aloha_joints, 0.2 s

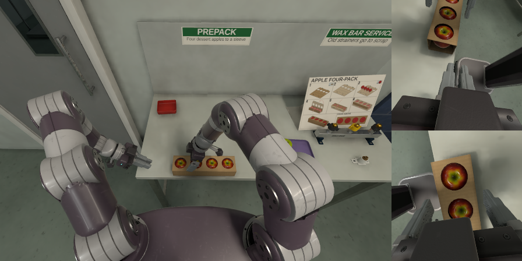R joints -22 25 51 81 51 23 -115, 404 26 100, 0 34 -94, 100 -1 0, 94. L joints 31 54 12 102 -133 -58 19, 368 214 124, -8 -77 -64, -99 2 10, 13. Torso joints 796. Base. Head 0 53. Camera 17 2 843, 60 0 -80, 0 -100 0
[0.541, 0.944, 0.211, 1.777, -2.329, -1.016, 0.326, 0.13, -0.387, 0.440, 0.891, 1.408, 0.897, 0.407, -2.004, 1.00, 0.796, 0.000, 0.000, 0.000, 0.001, 0.929]

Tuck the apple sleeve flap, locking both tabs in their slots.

[0.541, 0.944, 0.211, 1.777, -2.329, -1.016, 0.326, 0.14, -0.344, 0.330, 0.813, 1.529, 0.770, 0.469, -1.910, 1.00, 0.796, 0.000, 0.000, 0.000, 0.000, 0.926]
